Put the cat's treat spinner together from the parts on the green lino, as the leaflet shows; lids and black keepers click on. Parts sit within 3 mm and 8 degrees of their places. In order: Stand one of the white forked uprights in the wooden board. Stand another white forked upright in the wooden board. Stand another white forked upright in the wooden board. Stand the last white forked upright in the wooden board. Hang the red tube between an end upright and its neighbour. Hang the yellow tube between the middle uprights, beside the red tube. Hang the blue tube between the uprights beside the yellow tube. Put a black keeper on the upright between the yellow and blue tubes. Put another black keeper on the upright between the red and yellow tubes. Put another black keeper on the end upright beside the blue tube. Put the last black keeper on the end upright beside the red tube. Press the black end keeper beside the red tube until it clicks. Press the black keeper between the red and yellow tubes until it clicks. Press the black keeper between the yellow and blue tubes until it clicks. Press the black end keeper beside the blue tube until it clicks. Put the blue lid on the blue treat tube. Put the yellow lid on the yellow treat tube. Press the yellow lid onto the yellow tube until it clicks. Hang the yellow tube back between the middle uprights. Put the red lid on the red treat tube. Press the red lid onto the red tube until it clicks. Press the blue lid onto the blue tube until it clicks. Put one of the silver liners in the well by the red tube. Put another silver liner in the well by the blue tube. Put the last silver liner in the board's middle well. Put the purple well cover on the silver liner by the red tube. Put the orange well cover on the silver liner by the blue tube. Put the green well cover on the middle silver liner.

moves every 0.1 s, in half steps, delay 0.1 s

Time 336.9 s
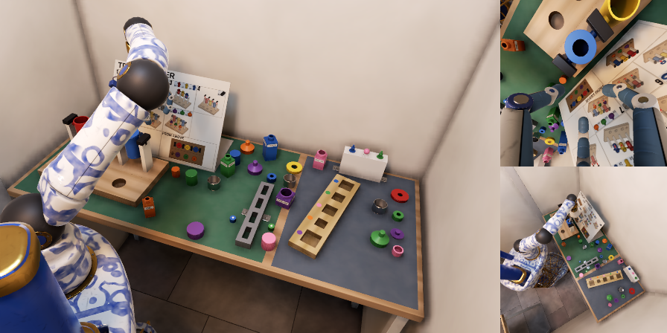C541 R444661486501600503511497599065t500460646i535520646m465520646e462592405

B480463482
B478461481
B477459480
B476458479
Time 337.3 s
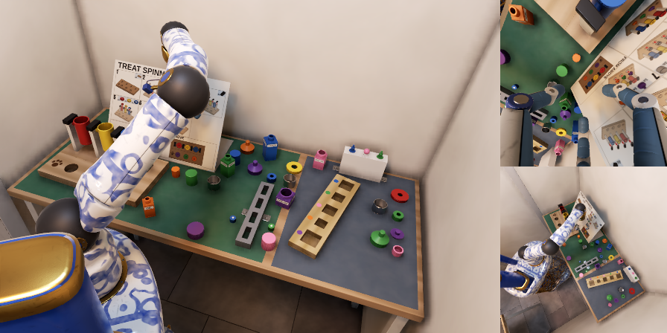C541 R466661481501600503516497599065t500460646i535520646m465520646e478592401

B476457478
B476457478
B476457479
B477458479
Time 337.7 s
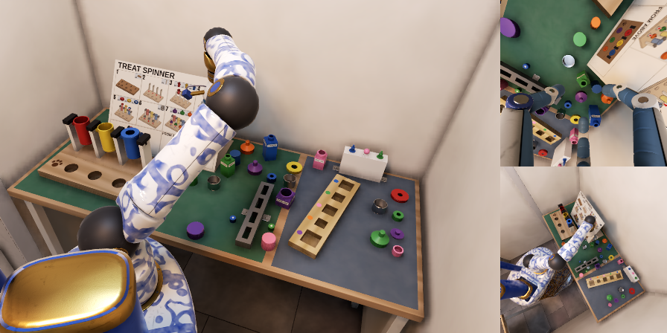C541 R495661474501600503522497597065t500460646i535520646m465520646e501592393

B478459480
B479461481
B480464482
B482468484
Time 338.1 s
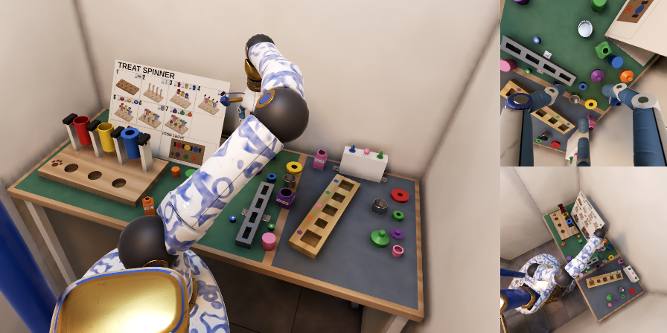C541 R523661464501600503528497596065t500460646i535520646m465520646e527592382

B484472486
B487476488
B489480490
B492484492
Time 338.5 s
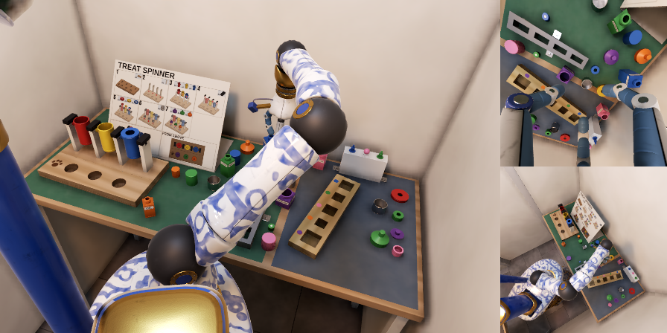C541 R539661458501600503532497595065t500460646i535520646m465520646e539592376

B494489495
B497494497
hold
hold
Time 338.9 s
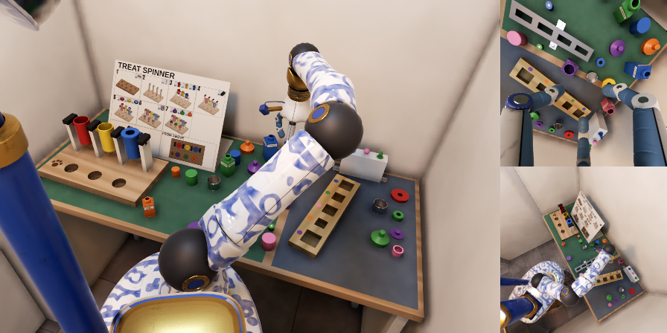C541 R543661456501600503533497594065t500460646i535520646m465520646e543592374

hold
hold
hold
hold
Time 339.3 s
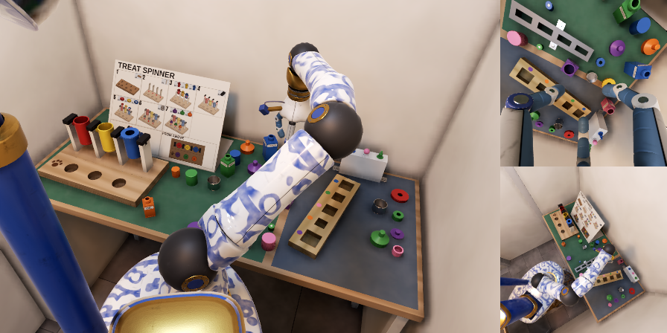C541 R543661456501600503533497594065t500460646i535520646m465520646e543592374

hold
hold
hold
R507514517500494500500
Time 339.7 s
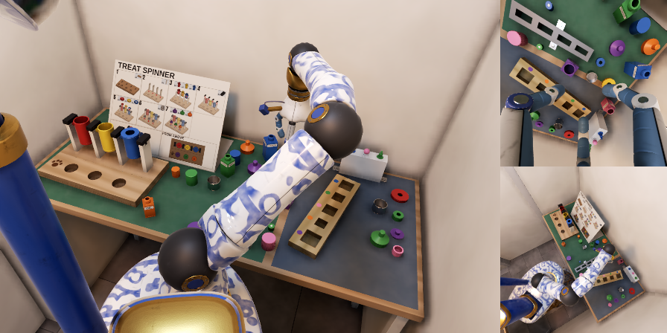C541 R543661457501600503533497594065t500460646i535520646m465520646e543592374

R514532536500488500500
R523552561498476500500
R530564576498464500500
R533572586498456500500
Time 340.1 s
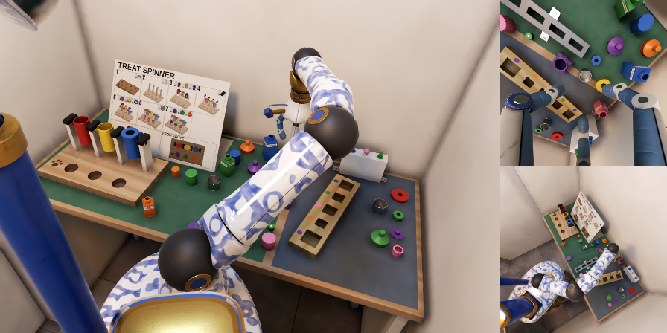C541 R547669465500600502521498598065t500460646i535520646m465520646e545598381

R534576589500452498500
R531584582500454498500
R527588570500460498500
R518582544502474498500
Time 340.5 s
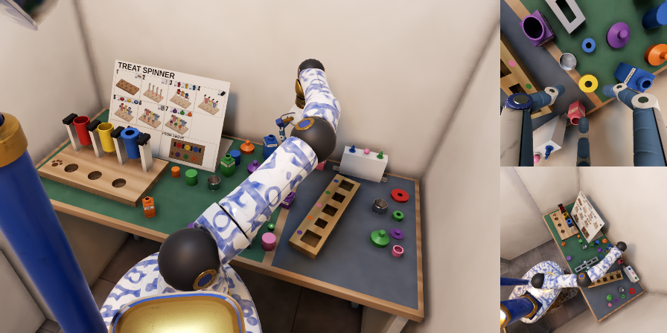C541 R554688484499600499485501599065t500460646i535520646m465520646e540621404

R508568521502488498500
R503540508
R501518504
hold
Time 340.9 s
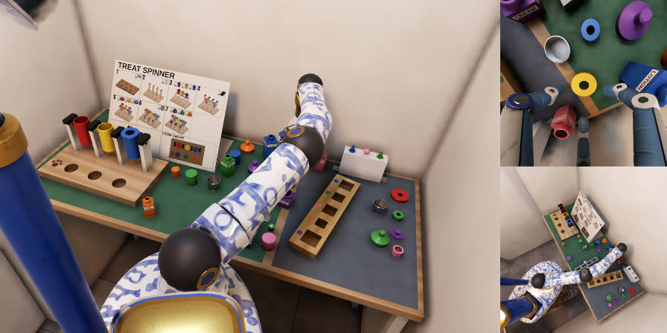C541 R555697487500600500480500598065t500460646i535520646m465520646e539627407

hold
hold
hold
hold
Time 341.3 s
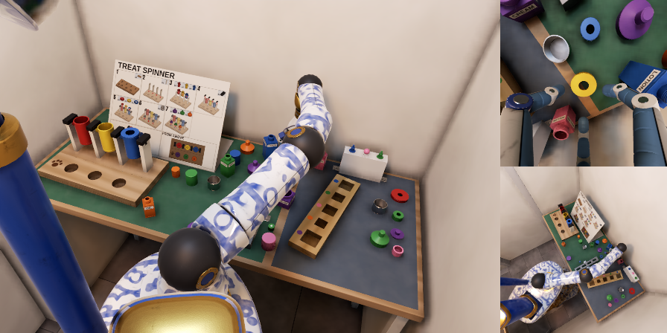C541 R555698487500600500480500598065t500460646i535520646m465520646e539628407

R498518498
R497538496
R497552496
R499552496
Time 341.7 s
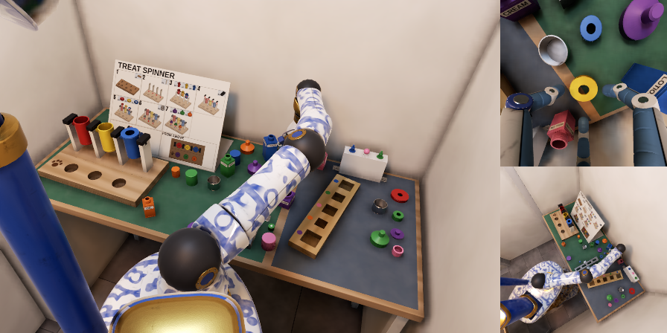C541 R554704486500600500480500598065t500460646i535520646m465520646e541630407

R500542498
R500528500
R498514500
hold
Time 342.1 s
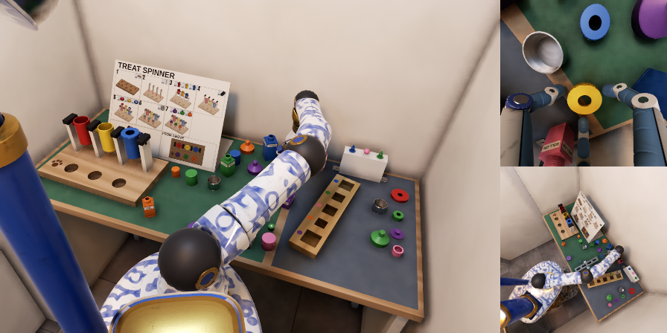C541 R554711486500600500480500598065t500460646i535520646m465520646e541633407

hold
hold
hold
R502502500
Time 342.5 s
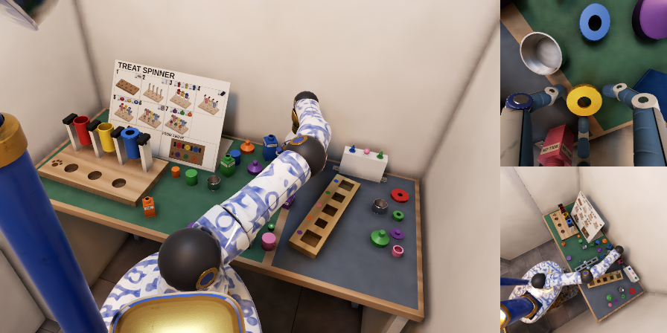C541 R554711486500600500480500598065t500460646i535520646m465520646e541633407

hold
hold
R500502500t500499501
hold
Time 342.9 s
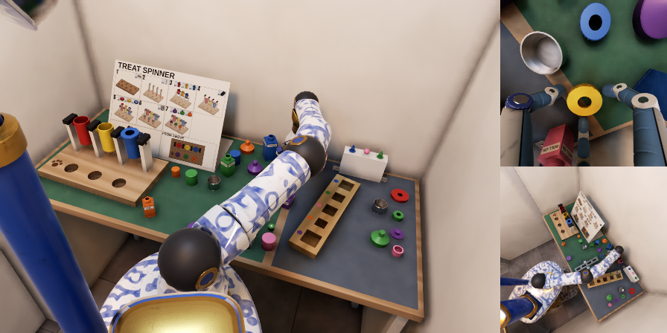C541 R554711486500600500480500598065t500460646i535520646m465520646e541633407

hold
hold
Rt500501500m501500500
Rt500505500i495497500m505497500
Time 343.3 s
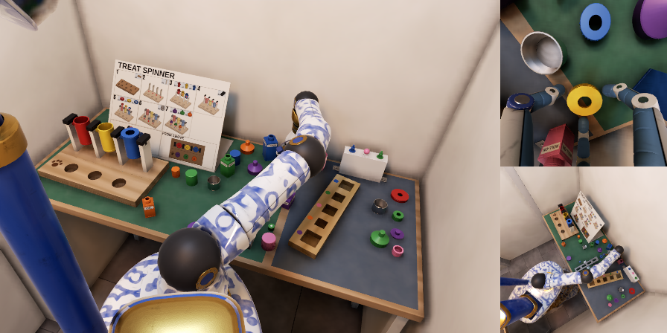C541 R554711486500600500480500598065t500460647i535520646m465520646e541633407

Ri491495500m509495500
Rt500505500
Rt500505500i496498500m504498500
Rt500505500i501501500m499501500
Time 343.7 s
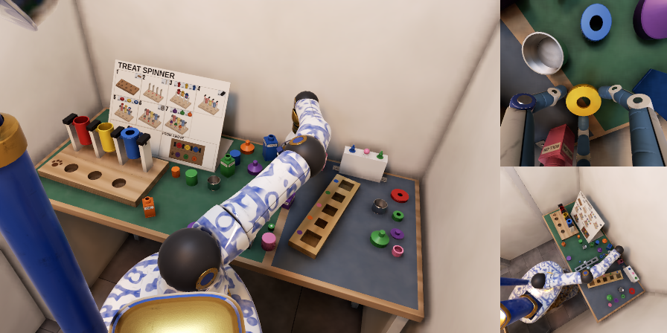C541 R554711486500600500480500598053t500464647i529516647m471516647e541633407

Rt500505500
Rt500502499i497499499m503499499
Rt500505498i492496498m508496498
Rt500506498i490494497m510494497
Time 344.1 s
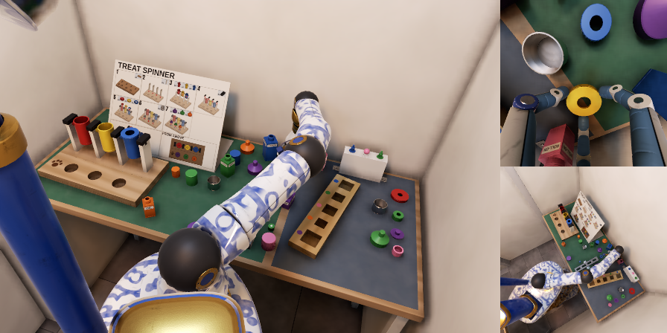C541 R554711486500600500480500598051t500466646i529517646m471517646e541633407

Ri491495498
hold
Rm509496498
hold
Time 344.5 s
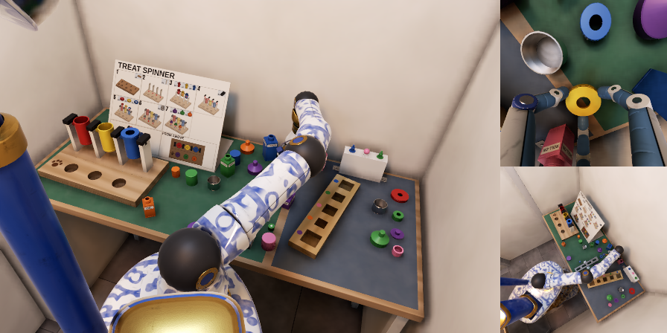C541 R554711486500600500480500598050t500467646i528516646m471516646e541633407

hold
hold
R500486500
R498466500
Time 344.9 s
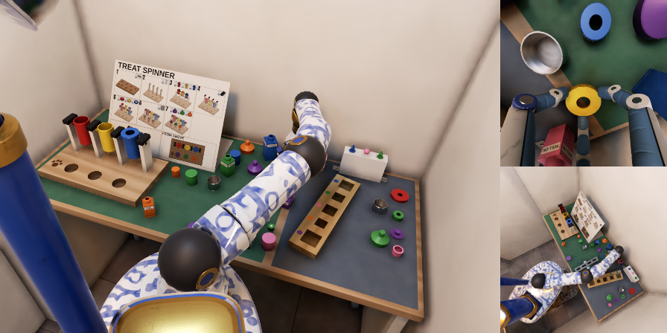C541 R554710486500600500480500598050t500467646i529516646m471516646e541633407

R494438499
R487414498
R471398499500502500500
R453396498500508500500
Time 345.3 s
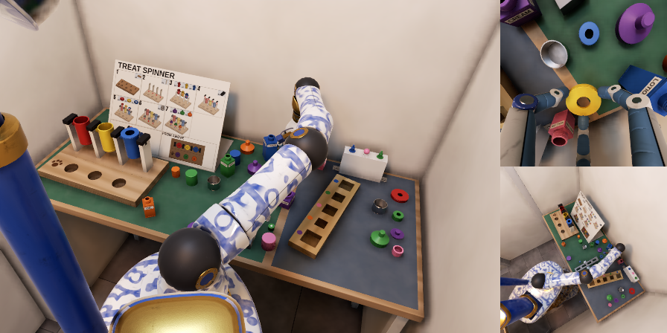C541 R553697486500600500480500598050t500467646i529516646m471516646e541627406

R426410497502518500500
R406428496502526502500
R391442495502532502500
R386452496502534502500
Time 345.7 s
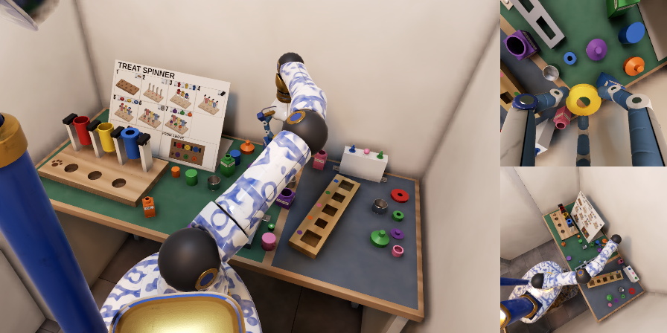C541 R537679485501600502494498600050t500467646i529516646m471516646e538614403

R384456496502536502500
R386456496502536502500
R388458495502532502500
R393460494502528502500
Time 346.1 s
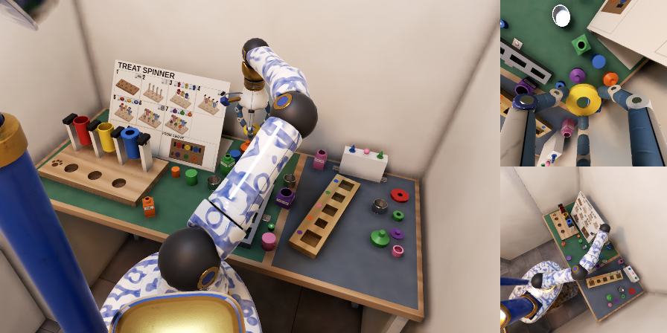C541 R510668485502600504522495597050t500467646i529516646m471516646e529602404

R414466497502520502500
R439474499502512502500
R467488500500506502500
hold
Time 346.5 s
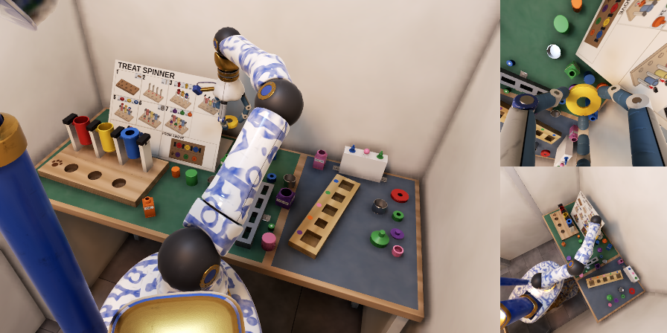C541 R497663485502600506532494594050t500467646i529516646m471516646e523598405

hold
R502500500
hold
B500501501
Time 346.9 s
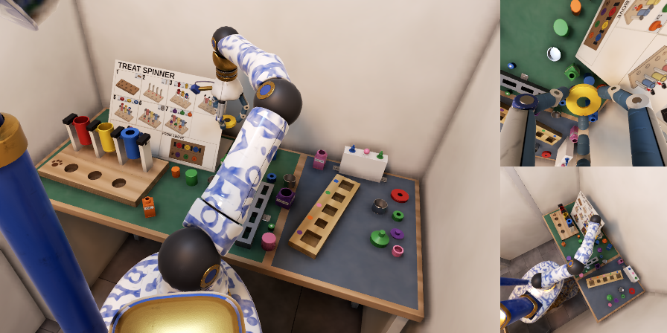C541 R496663485502600505533494594050t500467646i529516646m471516646e523598405

B503508509
B508521523
B513536539
B517548552
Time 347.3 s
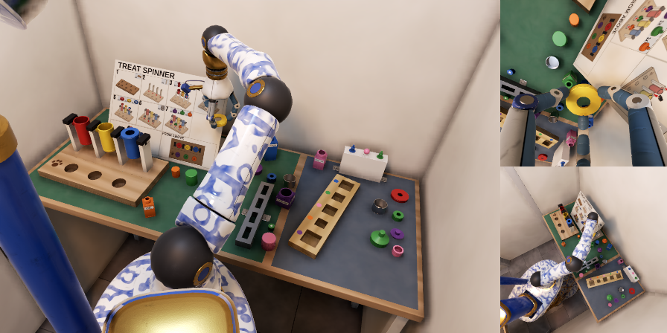C541 R480663487501600505527494596050t500467646i529516646m471516646e510598409

B518554558
B518554558
B516548552
B513537541
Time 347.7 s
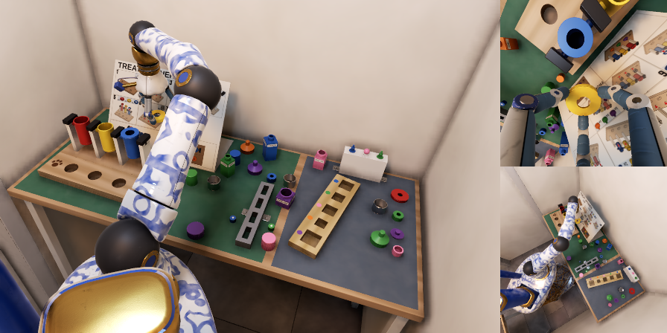C541 R431663488501600506511494599050t500467646i529516646m471516646e475598416

B508522525
hold
hold
hold
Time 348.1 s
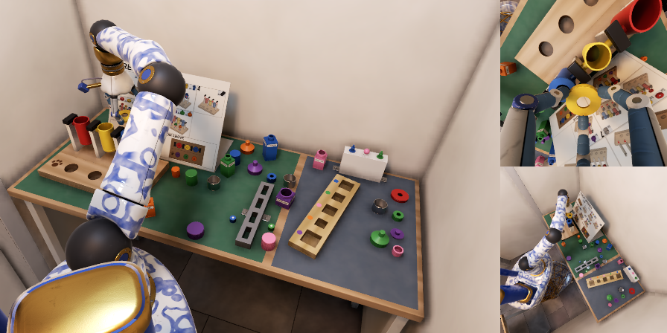C541 R419663487501600506507494600050t500467646i529516646m471516646e465598417

hold
hold
hold
hold
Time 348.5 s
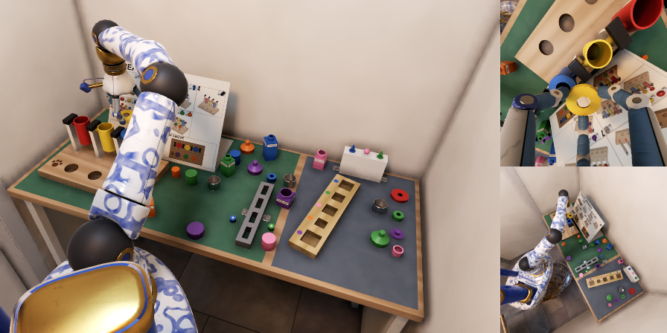C541 R419663487500600506507494600050t500467646i529516646m471516646e465598417

hold
R481500497500508500500
R458502493502518500500
R433504489504532499500
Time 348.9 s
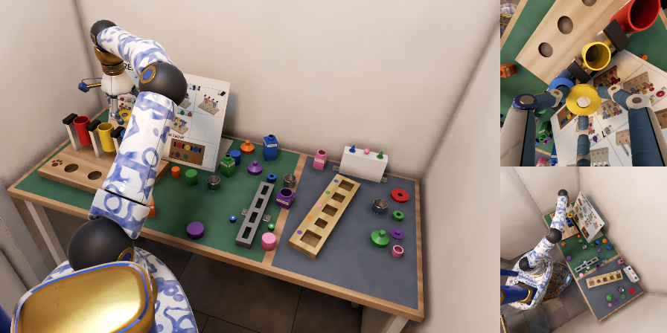C541 R415664487501600506513494599050t500467646i529516646m471516646e463598418

R421506488504540501500
R431512490504532501500
R452518492502520500500t500505499i491496497m509495497
R477516496
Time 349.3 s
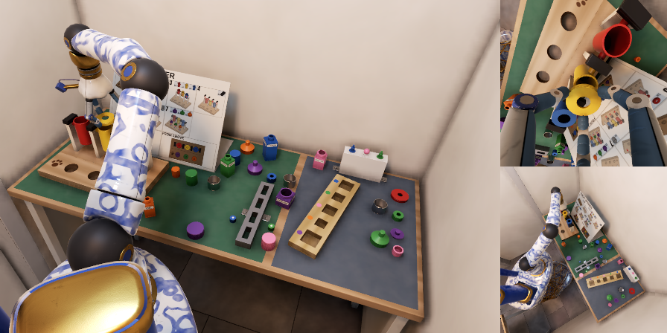C541 R403666485503600508533491594050t500467646i529516646m471516646e455597419

R490508500
hold
hold
R502500500
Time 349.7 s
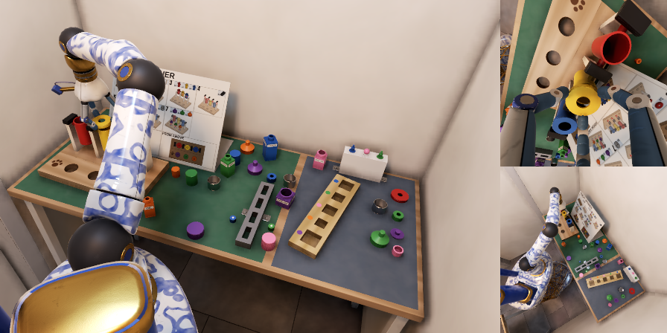C541 R401667485503600508535491593050t500467646i528516646m471515646e453598420

hold
R500500500
hold
hold
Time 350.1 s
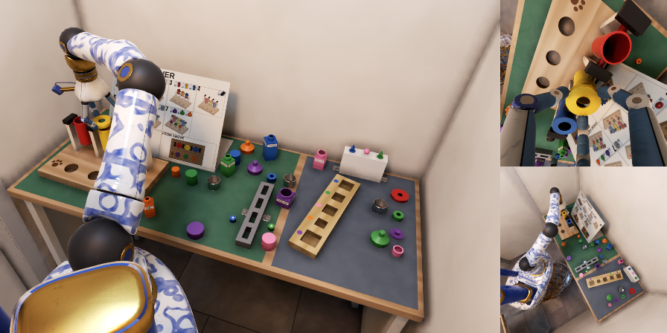C541 R401667485503600508535491593050t500467646i528516646m471515646e453598420

hold
R501502504502500498500
R501504508
R501508508502502498500
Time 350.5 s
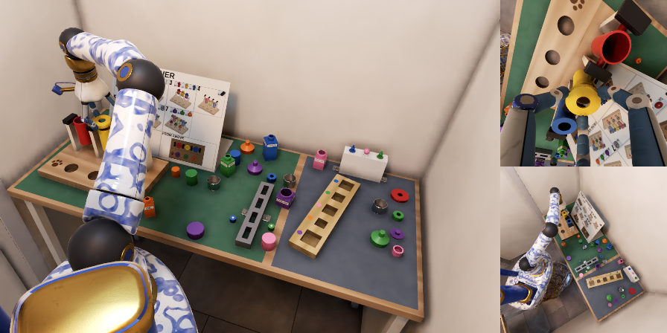C541 R401668485504600509535490593050t500467646i528516646m471515646e453598420

R503510504
R500512500
R500512498
R500508500
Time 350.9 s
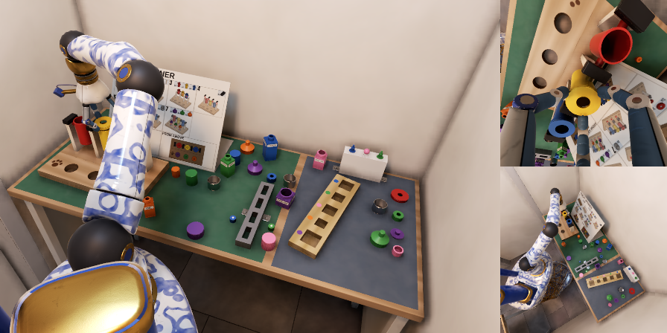C541 R401670486505599509536490593050t500467646i528516646m471515646e452599421

hold
R500500502
R501500504
R503502504496500501500
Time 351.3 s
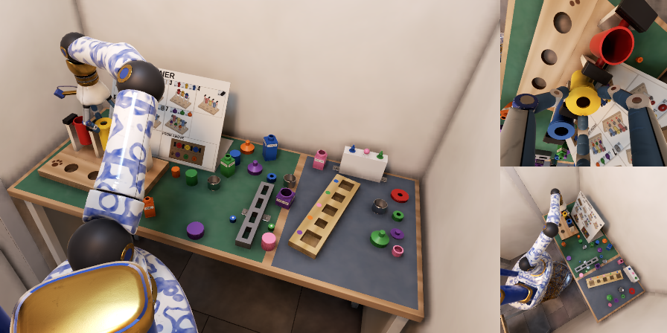C541 R401671486505599509536490593050t500467646i528516646m471515646e452599421

R503504504492500503500
R500504502492500503500
R500504500492500503500
hold
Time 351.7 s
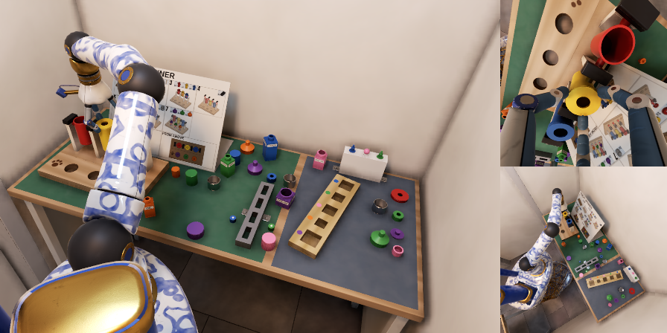C541 R401672487503600504536495593050t500467646i528516646m471515646e452602423

hold
hold
Rt500505499i492496498m509496498
Rt500502500i496498499m504498499
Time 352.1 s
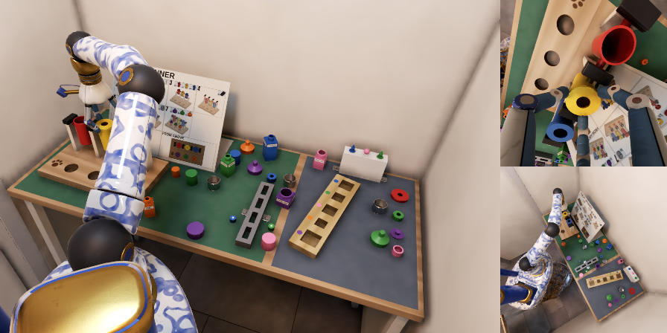C541 R401672487502600503536496593050t500467646i528516646m471515646e452602423

Rt500499500i500501500m499500500
Ri501501500
Rt500498500i501501500m499501500
Rt500498500i502501500m499501500
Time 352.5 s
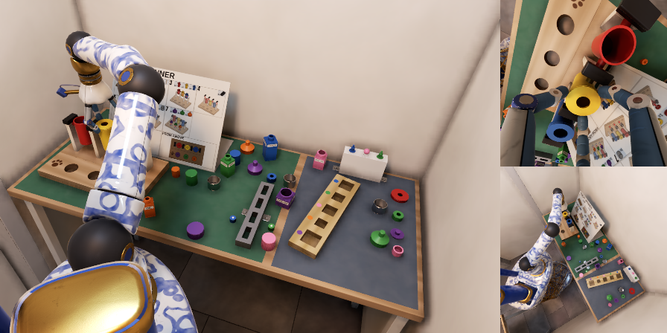C541 R401672487502600503536496593053t500465647i530516646m470516647e452602423

Rt500497500i502501500m498502500
Rt500498500
Ri502501500
Rm499501500
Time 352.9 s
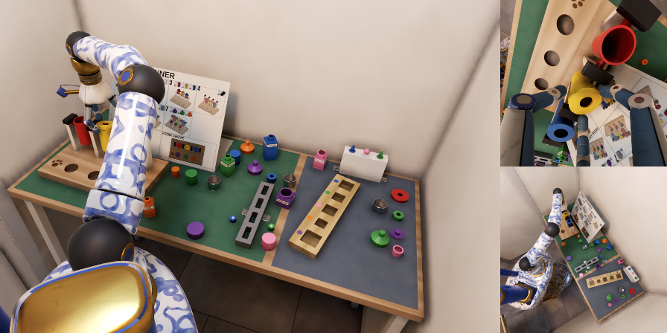C541 R401672487502600503536496593058t500462647i532518646m468518647e452602423

Ri501501500m499501500
hold
Rm500501500
hold
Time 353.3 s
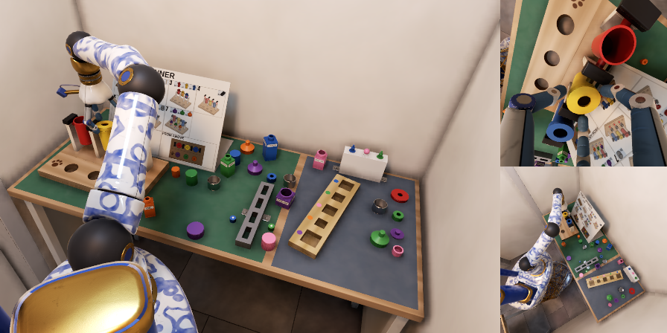C541 R401672487502600503536496593059t500462647i532518646m467518647e452602423

hold
hold
hold
hold
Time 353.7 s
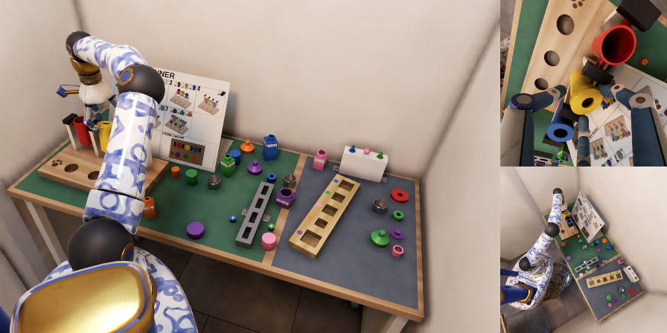C541 R401672487502600503536496593059t500462647i532518646m467519647e452602423

hold
hold
hold
hold
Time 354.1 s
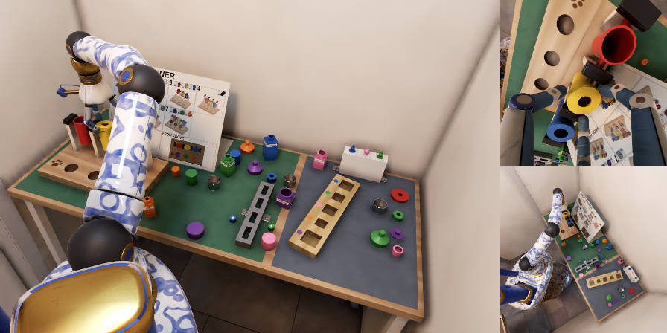C541 R401672487502600503536496593059t500462647i532518646m467519647e452602423

hold
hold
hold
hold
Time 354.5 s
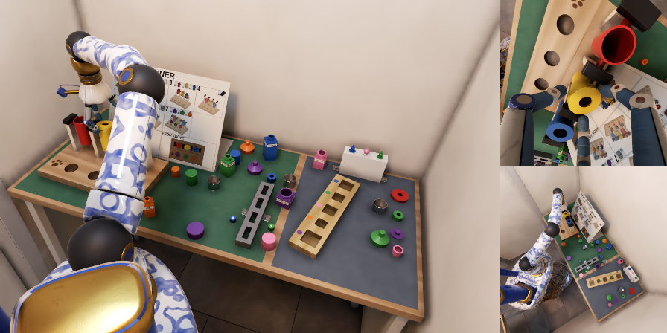C541 R401672487502600503536496593059t500462647i532518646m467519647e452602423

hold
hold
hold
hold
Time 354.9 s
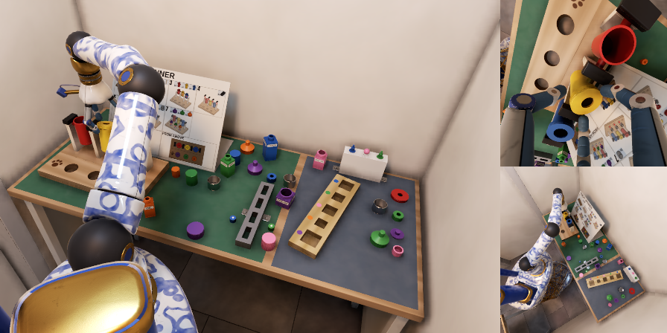C541 R401672487502600503536496593059t500462647i532518646m467519647e452602423

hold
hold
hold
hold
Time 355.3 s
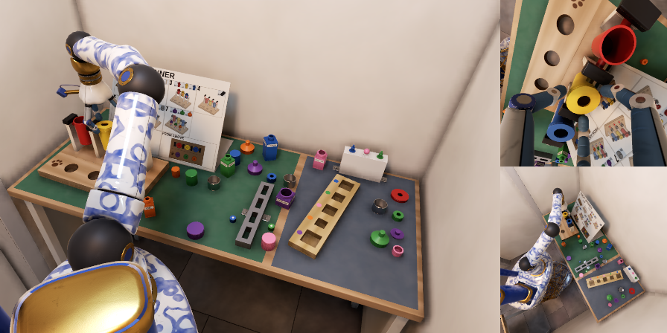C541 R401672487502600503536496593059t500462647i532518646m467519647e452602423

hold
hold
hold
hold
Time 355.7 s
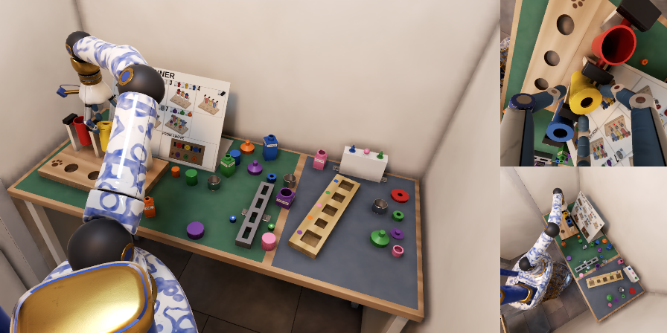C541 R401672487502600503536496593059t500462647i532518646m467519647e452602423

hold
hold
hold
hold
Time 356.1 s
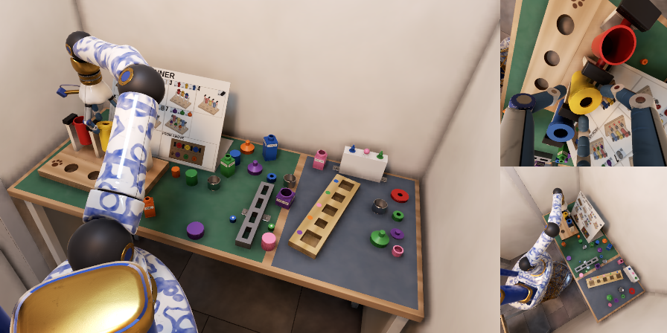C541 R401672487502600503536496593059t500462647i532518646m467519647e452602423

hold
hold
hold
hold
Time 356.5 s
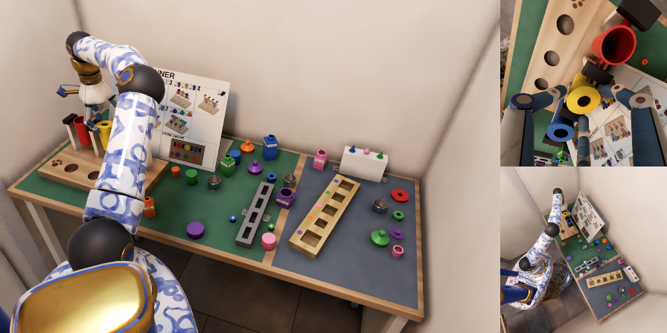C541 R401672487502600503536496593059t500462647i532518646m467519647e452602423

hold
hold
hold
R500480500496498501500
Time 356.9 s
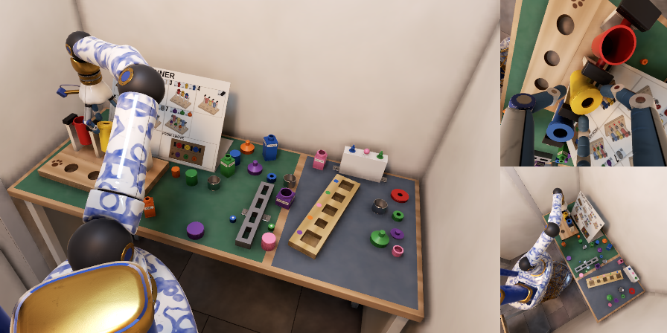C541 R401672487502600503536496593059t500462647i532518646m467519647e452602423

R500464500494498503500
R500470500494498503500
R500486500
hold
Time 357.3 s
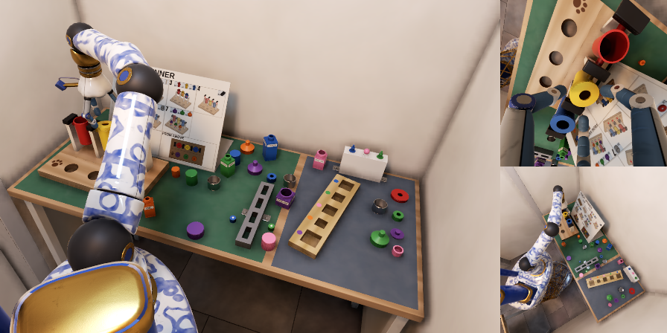C541 R401667487501600500535500594059t500462647i532518646m467519647e451602423

hold
hold
hold
hold
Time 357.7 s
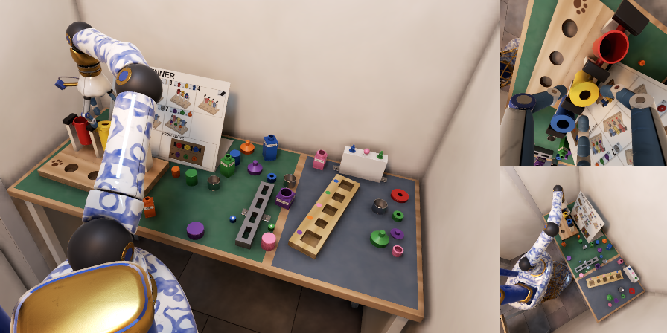C541 R401666487501600500535500594059t500462647i532518646m467519647e451602423

hold
Rt500517500i486492500m514492500
hold
Rt500514500
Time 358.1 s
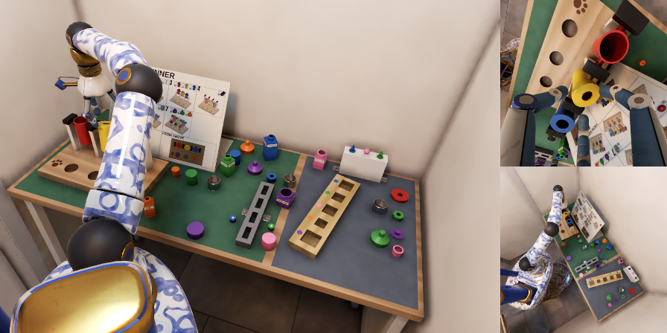C541 R401667487501600500535500594039t500474647i524514647m475514647e451602423

hold
hold
hold
hold
